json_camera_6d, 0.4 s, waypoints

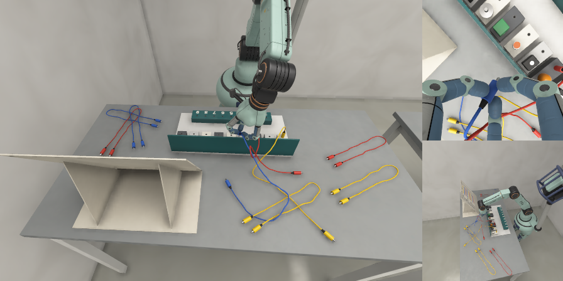R 99 -27 700, -24 54 81, 94 -6 32, 13, tips 0 -14 133, 14 7 141, -10 10 133. Base. Camera 688, -2 -67 -74
{"arm": {"position": [0.099, -0.027, 0.700], "rotation": [-0.222, -0.841, 0.493, 0.945, -0.061, 0.321], "gripper": 0.013, "thumb": [0.000, -0.014, 0.133], "index": [0.014, 0.007, 0.141], "middle": [-0.010, 0.010, 0.133]}, "base": [0.000, 0.000, 0.000]}

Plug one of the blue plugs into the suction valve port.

{"arm": {"position": [0.111, -0.064, 0.728], "rotation": [0.148, -0.700, 0.698, 0.950, 0.296, 0.095], "gripper": 0.001, "thumb": [0.000, -0.009, 0.129], "index": [0.017, 0.010, 0.143], "middle": [-0.005, 0.003, 0.128]}, "base": [0.000, 0.000, 0.000]}
